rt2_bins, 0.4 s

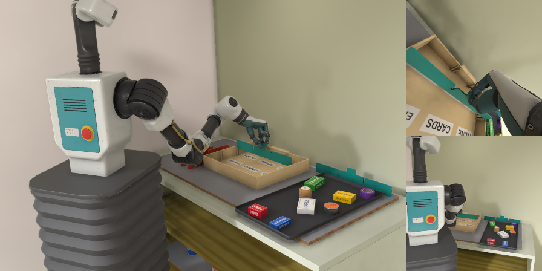R 594 -360 103, -15 -38 -91, 82 -56 10, 0, tips 15 39 124, 23 50 126, 6 52 125, -10 43 57, -21 42 52. Base. Camera -1100 -863 689, 87 40 -29, 40 -92 -6

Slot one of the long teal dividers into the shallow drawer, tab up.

0 128 128 121 128 128 128 255 128 128 128 128 128 128 128 128 128 128 128 128 128 128 128 128 128 128
